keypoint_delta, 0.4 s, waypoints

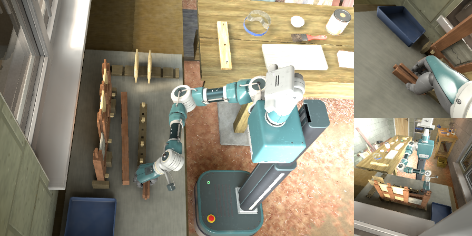R 18 1565 562, 1 100 0, -99 1 -16, 25, tips 15 24 125, 21 65 126, 4 63 125, -13 60 122, -28 59 109. Base. Camera 1615, 8 86 50, 100 -10 0

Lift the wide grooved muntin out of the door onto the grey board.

R500500500506500501494501499t500496500i500504500m500503500r500504500l500504500 B500500500
